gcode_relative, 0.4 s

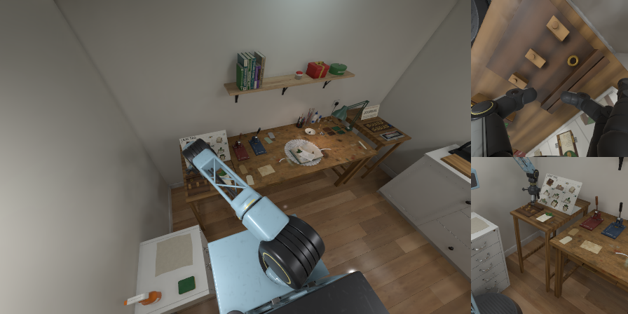R 851 246 916, 0 0 -100, 80 59 0, 40, tips 0 -34 161, 30 123 158, 0 29 159, -30 119 162. Base. Camera 15 180 2045, 63 -20 -75, -30 -95 0

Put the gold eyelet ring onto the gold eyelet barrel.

G91 G1 X4.0 Y41.0 Z-5.3 A-0.4 B-0.2 C26.3 S45.2
M100 (thumb) 0.0 1.1 -6.1
M100 (index) 0.0 1.5 0.0
M100 (middle) 0.0 4.7 1.8
M100 (ring) 0.0 1.0 -0.5
